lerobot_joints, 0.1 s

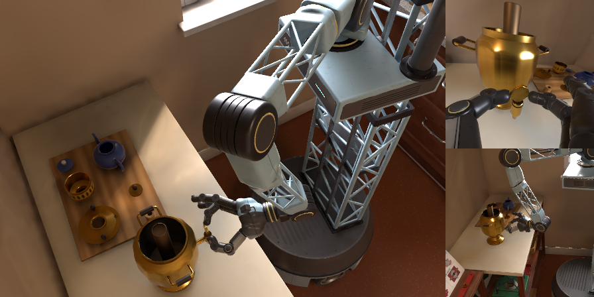R joints -37 83 14 121 51 -101 92, 543 257 925, 95 -16 -25, -14 -98 11, 32, tips 0 -29 157, 30 94 176, 0 26 161, -30 95 176. Torso joints 761. Camera 646 802 2077, -17 -56 -81, -94 34 -4
{"j1.pos": -36.6, "j2.pos": 82.8, "j3.pos": 14.0, "j4.pos": 120.6, "j5.pos": 50.6, "j6.pos": -101.1, "j7.pos": 92.2, "grip.pos": 21, "thumb_x.pos": 0.0, "thumb_y.pos": -29.3, "thumb_z.pos": 157.5, "index_x.pos": 30.3, "index_y.pos": 94.2, "index_z.pos": 176.2, "middle_x.pos": 0.0, "middle_y.pos": 25.6, "middle_z.pos": 160.6, "ring_x.pos": -30.3, "ring_y.pos": 94.9, "ring_z.pos": 175.9, "t1.pos": 761.1}

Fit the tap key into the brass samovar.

{"j1.pos": -36.6, "j2.pos": 82.8, "j3.pos": 13.9, "j4.pos": 120.6, "j5.pos": 50.6, "j6.pos": -101.0, "j7.pos": 92.2, "grip.pos": 22, "thumb_x.pos": 0.0, "thumb_y.pos": -31.0, "thumb_z.pos": 157.5, "index_x.pos": 30.3, "index_y.pos": 94.3, "index_z.pos": 176.1, "middle_x.pos": 0.0, "middle_y.pos": 27.0, "middle_z.pos": 160.6, "ring_x.pos": -30.3, "ring_y.pos": 95.0, "ring_z.pos": 175.9, "t1.pos": 761.1}
